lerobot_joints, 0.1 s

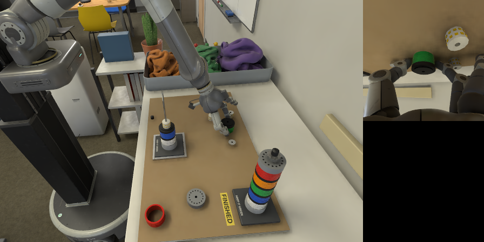R joints 4 57 -9 96 16 -2 -90, 739 -156 38, 46 -19 -87, 38 93 -1, 58, tips 0 -43 176, 30 122 159, 0 38 178, -30 123 159. Torso joints 843. Base. Camera 520 -766 626, 4 75 -67, 99 -10 -5
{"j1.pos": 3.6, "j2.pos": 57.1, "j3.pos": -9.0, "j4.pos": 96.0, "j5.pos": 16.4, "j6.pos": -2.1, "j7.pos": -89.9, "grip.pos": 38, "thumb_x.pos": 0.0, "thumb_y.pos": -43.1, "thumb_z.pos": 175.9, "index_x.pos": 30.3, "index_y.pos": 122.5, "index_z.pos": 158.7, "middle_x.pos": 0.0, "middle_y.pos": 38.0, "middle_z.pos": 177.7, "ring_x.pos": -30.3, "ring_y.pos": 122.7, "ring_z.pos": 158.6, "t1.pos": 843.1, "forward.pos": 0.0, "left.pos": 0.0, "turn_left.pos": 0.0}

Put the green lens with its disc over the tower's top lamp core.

{"j1.pos": 3.5, "j2.pos": 57.0, "j3.pos": -8.9, "j4.pos": 96.1, "j5.pos": 16.4, "j6.pos": -2.1, "j7.pos": -89.9, "grip.pos": 31, "thumb_x.pos": 0.0, "thumb_y.pos": -39.7, "thumb_z.pos": 175.7, "index_x.pos": 30.3, "index_y.pos": 123.1, "index_z.pos": 158.9, "middle_x.pos": 0.0, "middle_y.pos": 35.1, "middle_z.pos": 177.5, "ring_x.pos": -30.3, "ring_y.pos": 123.1, "ring_z.pos": 158.2, "t1.pos": 843.1, "forward.pos": -0.1, "left.pos": 0.0, "turn_left.pos": 0.0}
